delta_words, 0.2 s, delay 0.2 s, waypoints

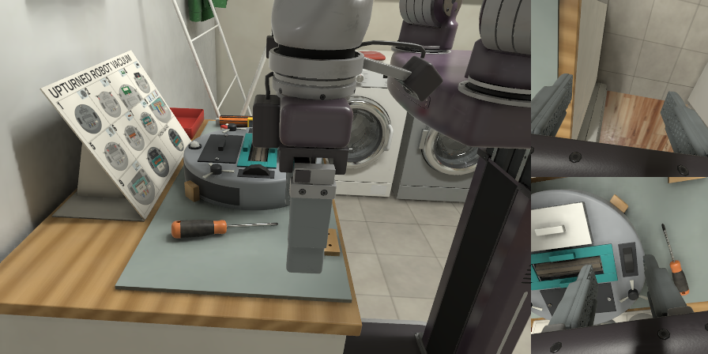R 51 198 714, 1 100 1, 0 1 -100, 49. L 39 195 292, 0 100 0, -4 0 -100, 94. Base. Camera 436, 1 46 89, 100 -3 0

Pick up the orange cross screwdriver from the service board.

R left 68 down 57 near 63 tipnear 1 ccw 9 close 1 L left 1 down 1 near 1 B500501500
